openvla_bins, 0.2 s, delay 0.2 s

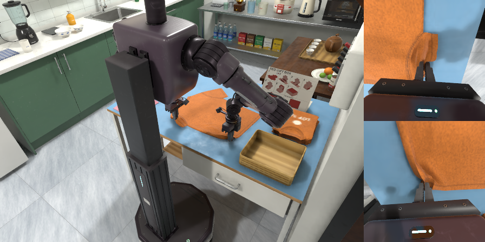R 261 92 1311, 6 77 63, 67 -50 55, 3. L -37 -21 1458, 6 77 63, -67 50 -55, 4. Base. Camera 1739, -6 -77 -63

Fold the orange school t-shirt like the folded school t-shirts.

131 123 127 128 128 128 11 135 114 127 128 128 128 14 128 128 128
